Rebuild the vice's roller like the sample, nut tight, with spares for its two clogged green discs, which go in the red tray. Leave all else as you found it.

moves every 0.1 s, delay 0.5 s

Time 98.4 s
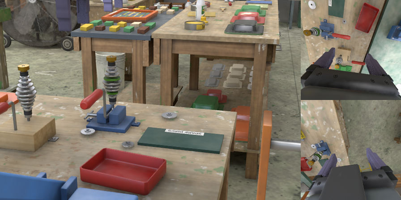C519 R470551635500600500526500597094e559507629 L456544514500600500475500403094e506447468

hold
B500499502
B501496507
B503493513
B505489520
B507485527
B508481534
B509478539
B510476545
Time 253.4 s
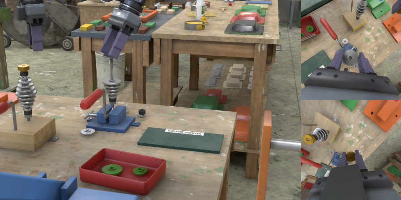C519 R417571574500600500453500588027e370468618 L470574565457587475450500587047e557506535

L500507500
L500506500
L500504500
L500502500
hold
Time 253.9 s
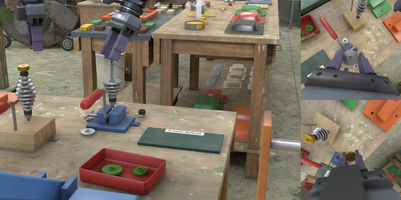C519 R417571574500600500453500588027e370469618 L471576565457587475450500587047e558507535

hold
hold
L500509500
L500518500
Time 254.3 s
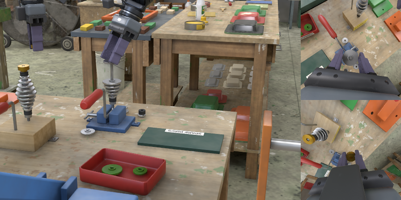C519 R417571574500600500453500588027e370469618 L471578565457587475450500587047e559508535

L500524501
L500525500
L500519500
L500510500500500501513
hold
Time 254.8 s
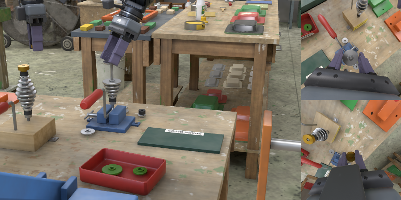C519 R417571574500600500453500588027e370468618 L471580565457587475450500587047e559509536

L500501500
hold
hold
hold
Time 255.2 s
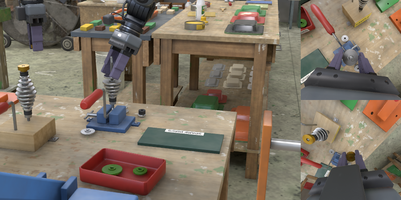C519 R417571574500600500453500588027e370469618 L471590566457587475450500587047e562513537

hold
hold
L506498504
L513496509
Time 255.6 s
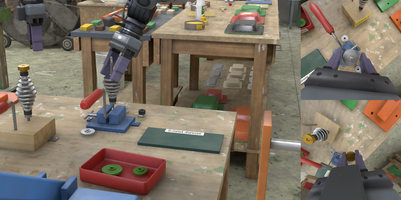C519 R417571574500600500453500588027e370469618 L470591565456586475450500587061e562513537

L521498518
L526502527500500499495
L521516534
L512530535e492512507
L502539529
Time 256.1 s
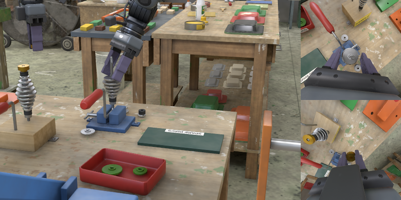C519 R417571574500600500453500588027e370469618 L472590567456586475450500587060e563513537

L494542522
L489539513
L487532506
L490522500
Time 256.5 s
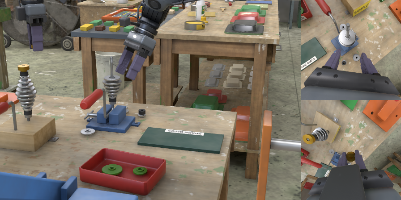C519 R418571574500600500453500588027e370469618 L482594579457587475450500587060e566517539

L494512499
L497505499
hold
hold
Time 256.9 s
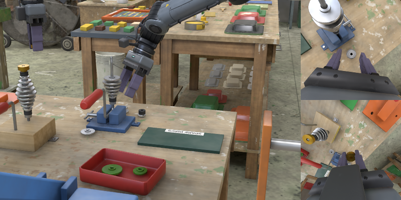C519 R417571574500600500453500588027e370468618 L479612587457587475450501587055e555520543

hold
L500509500
L500517500
L499518500
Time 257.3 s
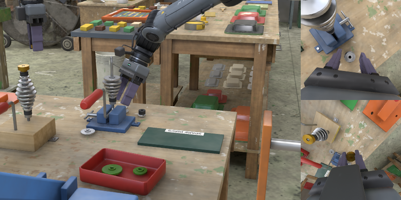C519 R417571574500600500453500588027e370468618 L476617587457587475450500587055e551521545

L500514500
L500508500
hold
hold
L500500500500500500460
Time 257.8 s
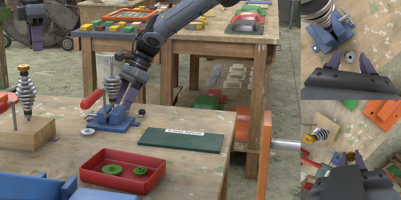C519 R417571574500600500453500588027e370469618 L476621587457587475450500587055e549522546

L500500500500500500460
L500500500500500500460
hold
L500500500500500500460
L500500500500500500490
L500500500500500500490
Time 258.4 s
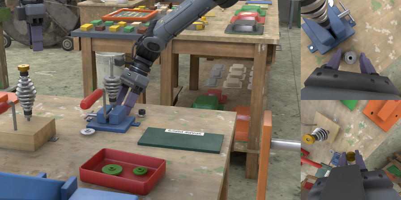C519 R417571574500600500453500588027e370468618 L476624587457587475450500587055e548523547

L500500500500500500490
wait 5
L500496500
L500491500
L500485500
L500479499
L500475499
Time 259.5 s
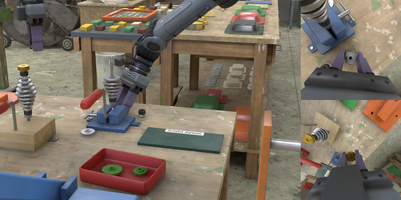C519 R417571574500600500453500588027e370468618 L476624587457587475450500587039e548523547

L500473499
L499473498
L499473498
L499473497
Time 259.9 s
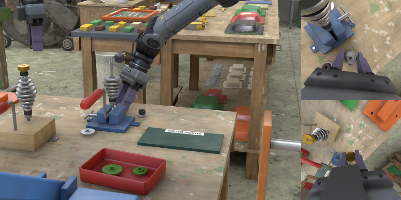C519 R417571574500600500453500588027e370468618 L476621587457587475450500587039e549522546

L499473497
L499474496
L498474495
L498474494
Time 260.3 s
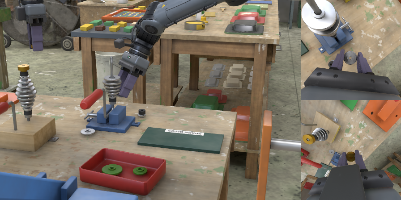C519 R417571574500600500453500588027e370469618 L476609587457587475450500587039e555521544

L498474493e499509507
L498475492e489499500
L497475490e482488492
L497475488e481478486
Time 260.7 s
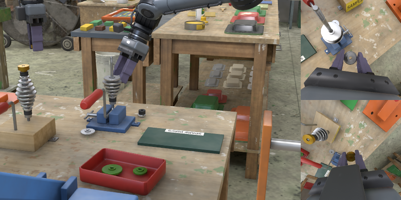C519 R417571574500600500453500588027e370468618 L476597585457587475450500587039e561524545

L497477486e484471483
L496479484e488468482
L495481482500500500500e494467482
L494485480e501469483
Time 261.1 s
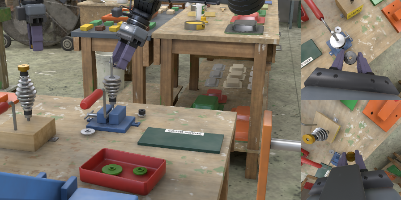C519 R417571574500600500453500588027e370468618 L475585582457587475450500587039e560527547

L495490479e505472486
L496498481e506477490
L496504485e506482492
L497506492e504492496
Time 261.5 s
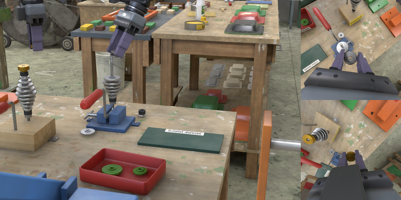C519 R417571574500600500453500588027e370468618 L473575576457587475450500587039e554515540

L499506498
L501505501
L501504500
hold
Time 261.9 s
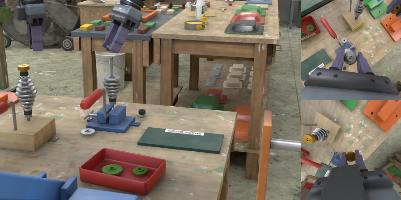C519 R417571574500600500453500588027e370469618 L471571568457587475450500587039e555503534

hold
hold
L500503500
L500507500
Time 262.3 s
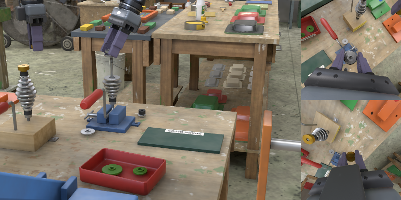C519 R417571574500600500453500588027e370469618 L471573566457587475450500587039e556502533

L500508500
L500507500
L500506500
L500504500
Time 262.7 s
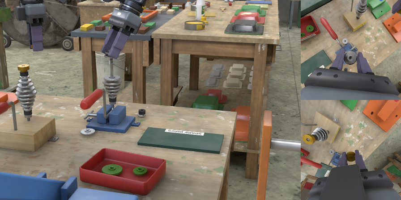C519 R417571574500600500453500588027e370469618 L471574565457587475450500587039e556502533

L500502500
hold
hold
hold
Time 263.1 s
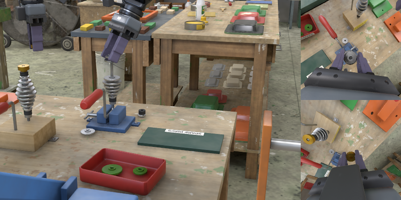C519 R417571574500600500453500588027e370469618 L471577565457587475450500587039e557504534

L500506500
L500512500
L500517501
L500520500
L500516500
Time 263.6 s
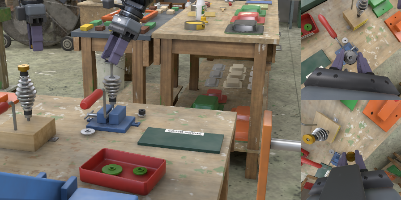C519 R417571574500600500453500588027e370469618 L471578565457587475450500587039e557505534

L500509500500500500514
L500504500
hold
hold
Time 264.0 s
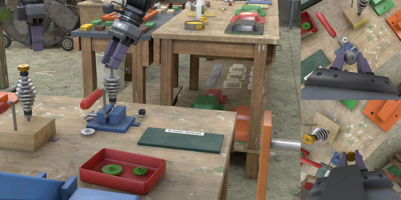C519 R417571574500600500453500588027e370469618 L471583565457587475450500587039e558507535

hold
hold
hold
hold
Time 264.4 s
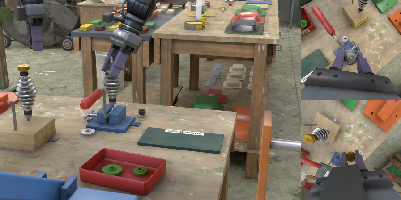C519 R417571574500600500453500588027e370469618 L470588565457587475450500587039e559509536

L505499503
L511499507
L520506512
L527515516500500500487
L529526517
L527534516e514503501
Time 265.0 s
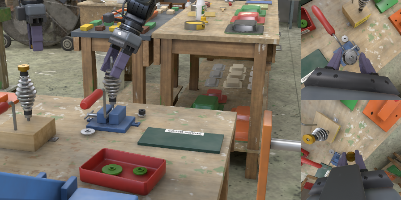C519 R417571574500600500453500588027e370469618 L471588566457587475450500587053e559509536

L523539514e503500500
L519539511e496501501
L514534507e500509505
L509527505e508516508
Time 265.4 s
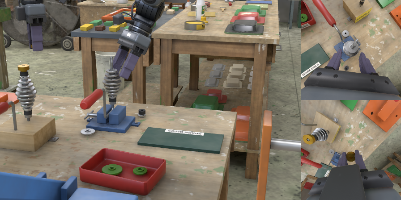C519 R417571574500600500453500588027e370469618 L479591570457587475450500587053e565511536

L506519503e509515508
L502512502e505509505
L500505500e502504503
hold
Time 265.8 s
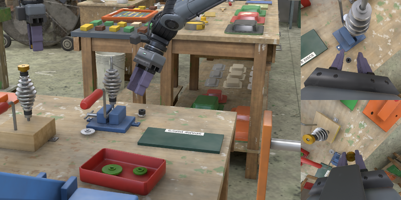C519 R417571574500600500453500588027e370468618 L489607577457587475450500587040e567512537

L500500500
hold
L499501500
L500508500e503507504
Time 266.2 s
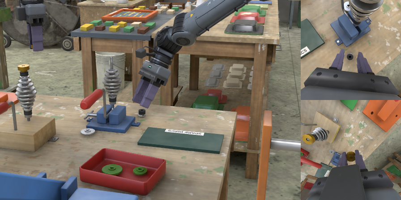C519 R418571574500600500453500588027e370469618 L492616578457587475450500587040e570518540

L500516500e507514509
L500518500e509516511
L500515499e508514510
L500508499e505508506
L500502500
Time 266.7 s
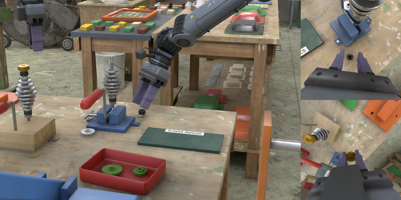C519 R417571574500600500453500588027e370468618 L492617578457587475450500587040e570518540

hold
L500500500500500500460
hold
hold
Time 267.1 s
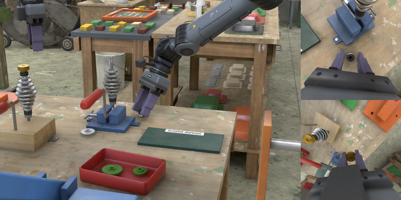C519 R417571574500600500453500588027e370469618 L492624578457587475450500587040e573525545

hold
hold
hold
hold
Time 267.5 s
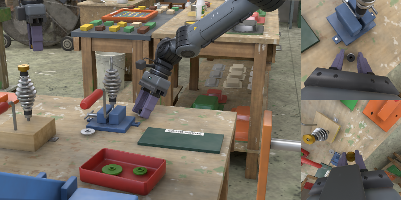C519 R417571574500600500453500588027e370469618 L492624578457587475450500587040e574525545

hold
L500496500e505500501
L500491500e510501502
L501485500e515501502
L500479500e514498500
L499475499
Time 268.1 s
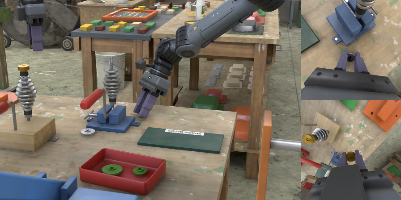C519 R417571574500600500453500588027e370469618 L492624578457587475450500587024e574525545

L498473499
L498473499
L498472499
L497472498
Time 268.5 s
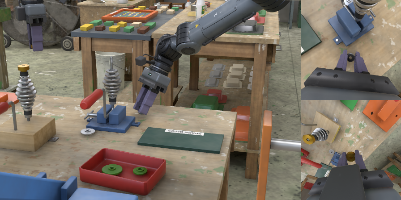C519 R417571574500600500453500588027e370469618 L492621578457587475450500587024e578525546

L496473498
L495473498
L494473498
L494474496
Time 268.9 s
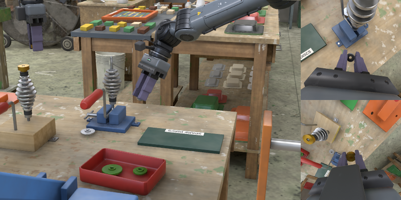C519 R417571574500600500453500588027e370468618 L492609578457587475450500587024e583523545

L493474496
L492475495
L490476494
L487476493500500500500e461491485
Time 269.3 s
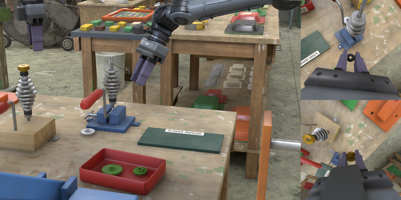C519 R417571574500600500453500588027e370468618 L490596577457587475450500587024e587525547

L486477492e456460461
L485480489e460453462
L484483489500500499500e468462475
L481487491e475470484
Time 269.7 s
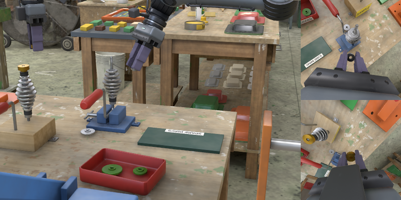C519 R417571574500600500453500588027e370468618 L487585575456587475450499587024e584533553

L479491489e481474488
L481498489e487479491
L486504492e493484493
L493506496e497489496
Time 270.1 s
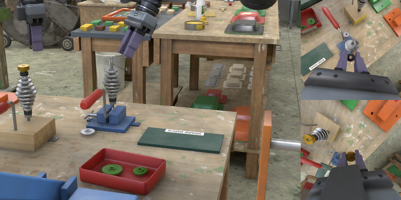C519 R417571573500600500453500588027e370469618 L481574571456586475450500587024e568522542

L498506499e499492497
L500505501e499494497
L500504500e499494498
Le499496499
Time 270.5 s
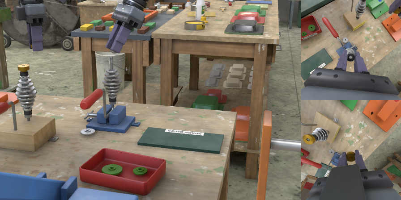C519 R417571574500600500453500588027e370469618 L472571567457587475450500586024e559510536

hold
hold
hold
L501503501
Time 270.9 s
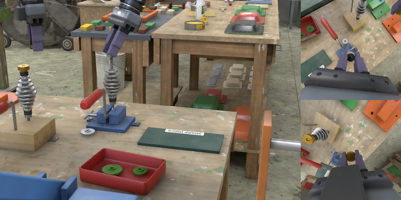C519 R417571574500600500453500588027e370469618 L471573566457587475450500586024e557506535

L502506501
L502508501
L500508500
L500507500
L500504500
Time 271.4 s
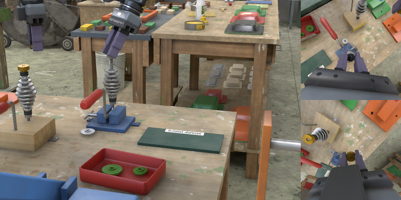C519 R417571574500600500453500588027e370469618 L471574566457587475450500587024e557505534

L501503500
hold
hold
hold
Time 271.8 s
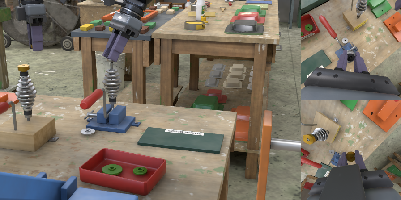C519 R417571574500600500453500588027e370469618 L471577566456586475450500587024e559507535

L501505500
L501510500
L501510500
L501508501500500499514
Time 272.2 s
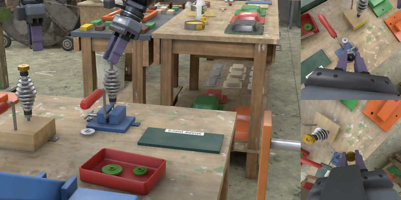C519 R417571574500600500453500588027e370469618 L471578566456586475450500587024e559507535

hold
hold
hold
hold
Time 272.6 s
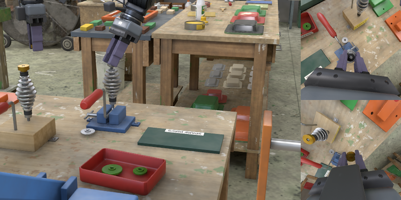C519 R417571574500600500453500588027e370469618 L471581566456586475450500586024e560508535

hold
L499500499
hold
hold
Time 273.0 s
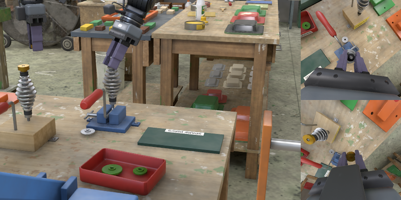C519 R417571574500600500453500588027e370469618 L471582566457587475450500586029e560509536

hold
L500493500
L500484500
L500476500
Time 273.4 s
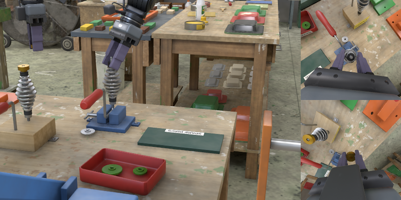C519 R417571574500600500453500588027e370469618 L471582566457587475450500586038e560509536

R501500500 L501472500e490479493
R506500499500496500500 L508478496e498472490
R514499498500492500500 L518489492e514479491
R527499497500490500500 L531499488
R537499496500490500500 L539505485
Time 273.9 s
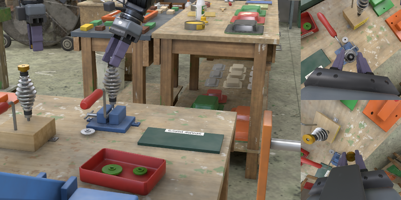C519 R417571574500600500453500588027e370469618 L471579566457587475450500586038e559508535

R545499494500489500500 L544508482e566508505
R548498494500488500500 L545508482e571505510
R549498495500487500500 L545506483
R549498494500487499500 L542504483
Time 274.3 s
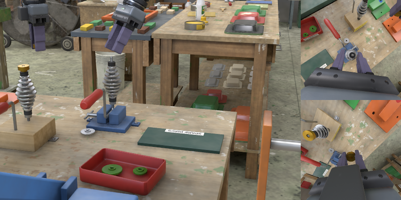C519 R420571573500600500448500585027e371468615 L475570564457587475450500586038e560499532

R548499494500487499500e536499460 L536503485
R547500494500487500500 L529502489
R543503494500488500500 L519501492
R537506496500489500500 L511501495
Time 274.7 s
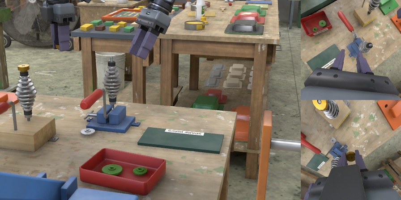C519 R439571571500600500434500575027e380468598 L494573557457587475450500586038e587500533

R525508497500490500500 L504500498
R514510498500492500500
R505510499500495500500
R501507500
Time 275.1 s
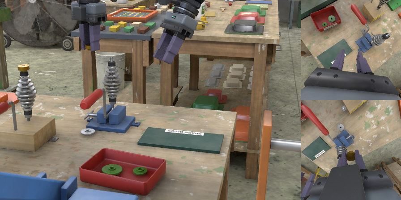C519 R460570568500600500420500560027e396468579 L510574550457587475450500586038e610497541

R500505500 L500500500
R500504500
hold
hold
